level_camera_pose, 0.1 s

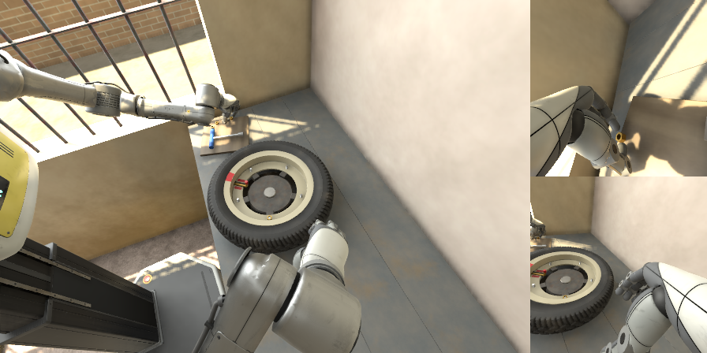R 14 512 183, -27 94 20, 59 0 80, 80, tips 11 2 134, 25 99 135, 7 99 135, -11 100 131. L -244 749 885, -21 97 14, -55 0 -83, 11, tips 17 -32 122, 18 -70 124, 7 -47 80, -11 -44 71. Base. Camera 768, -10 80 59, 99 12 0
R504628296473594520559500580080t500500500i500500500m500500500r500500500 L439687471479597514445500417011t500500500i500500500m500500500r500500500 B500500500

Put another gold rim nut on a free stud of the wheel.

Rt500501500 L439687471480597514445500417007t501496500i500503500
